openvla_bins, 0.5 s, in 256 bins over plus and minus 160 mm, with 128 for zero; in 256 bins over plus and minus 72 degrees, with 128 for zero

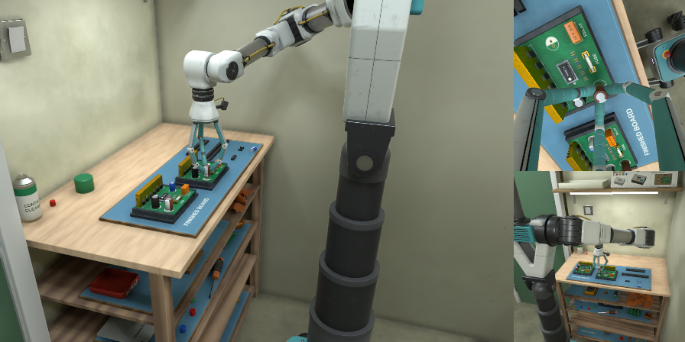R -147 -11 1202, -1 91 41, 35 39 -85, 14, tips 0 -12 198, 12 7 198, -12 7 198. Base. Camera 567, 3 -91 -42

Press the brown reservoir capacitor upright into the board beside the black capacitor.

128 130 128 125 125 134 56 128 127 128 127 129 128 129 129 128 128 128 128
